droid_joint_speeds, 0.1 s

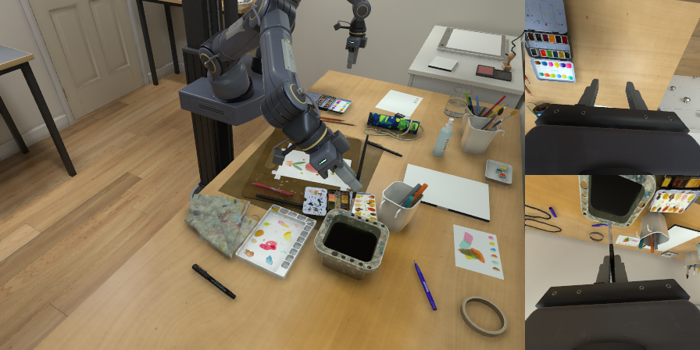R joints 13 52 -61 54 -100 -67 82, 642 -542 975, 69 18 -70, -37 92 -13, 7. L joints -10 20 -42 118 -8 37 -22, 348 365 872, 0 0 -100, -2 100 0, 50. Torso joints 487. Base. Camera 745 -1110 1438, -39 67 -63, 87 50 1

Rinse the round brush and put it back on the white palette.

[-0.27, -0.14, -0.24, 0.48, 0.04, -0.04, -1.36, 1.00, -0.01, 0.00, 0.00, 0.00, -0.01, 0.01, 0.01, 0.55, -0.002, 0.000, 0.000, 0.00]
